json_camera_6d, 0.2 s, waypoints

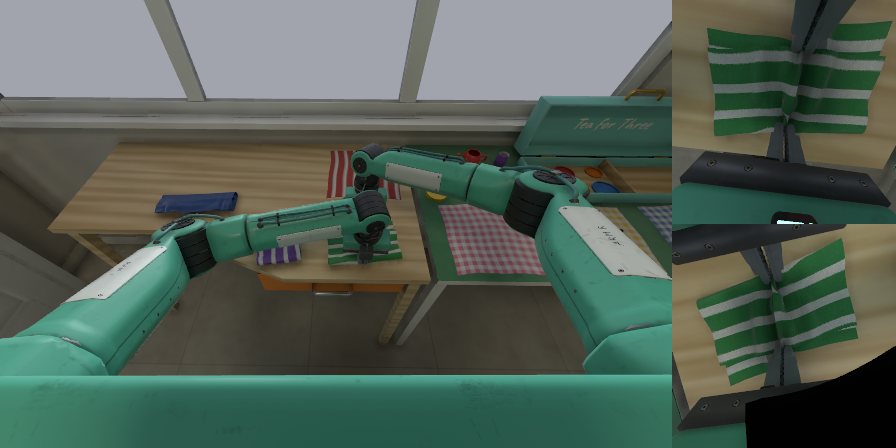R 81 7 803, -1 80 59, -100 -3 3, 2. L 74 97 735, 0 58 81, 100 4 -3, 4. Base. Head 0 52. Camera 1394, 0 -61 -79
{"right": {"position": [0.081, 0.007, 0.803], "rotation": [-0.048, 0.593, -0.804, -0.999, -0.035, 0.034], "gripper": 0.002}, "left": {"position": [0.074, 0.097, 0.735], "rotation": [0.051, -0.812, 0.582, 0.999, 0.039, -0.034], "gripper": 0.004}, "base": [0.000, 0.000, 0.000], "head": [-0.002, 0.907]}

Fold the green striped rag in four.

{"right": {"position": [0.082, 0.007, 0.804], "rotation": [-0.049, 0.594, -0.803, -0.999, -0.035, 0.035], "gripper": 0.002}, "left": {"position": [0.073, 0.097, 0.736], "rotation": [0.051, -0.810, 0.584, 0.999, 0.039, -0.033], "gripper": 0.006}, "base": [0.000, 0.000, 0.000], "head": [-0.002, 0.907]}
